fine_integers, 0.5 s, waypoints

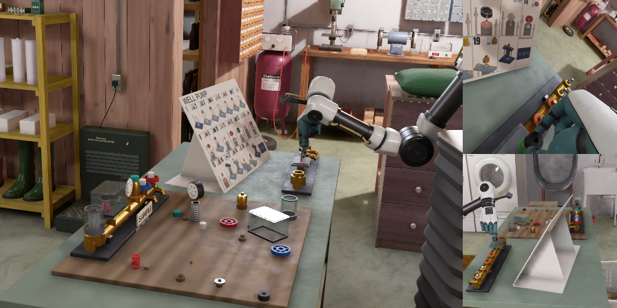R 446 -394 995, 0 0 -100, 6 -100 0, 6, tips 16 33 124, 16 63 126, 6 45 63, -10 43 56, -22 42 51. Base. Camera 731 1382 1482, -3 -96 -28, -100 2 4
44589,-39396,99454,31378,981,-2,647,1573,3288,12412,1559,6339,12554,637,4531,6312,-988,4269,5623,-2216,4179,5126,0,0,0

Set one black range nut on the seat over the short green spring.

44690,-39329,99100,29608,10518,-72,1785,1509,2451,12419,1555,6961,12564,636,4334,7156,-988,4169,6023,-2222,4077,5446,-7,4,-1
